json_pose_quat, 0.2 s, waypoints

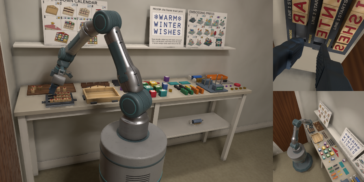R 376 454 69, -6 37 -93, -99 -13 1, 27. Base. Camera -867 211 609, 90 -21 -38, -19 -98 9
{"arm": {"position": [0.376, 0.454, 0.069], "rotation": [0.124, -0.737, 0.648, 0.146], "gripper": 0.027}, "base": [0.000, 0.000, 0.000]}

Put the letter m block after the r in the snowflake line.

{"arm": {"position": [0.421, 0.499, 0.070], "rotation": [0.146, -0.662, 0.724, 0.127], "gripper": 0.031}}
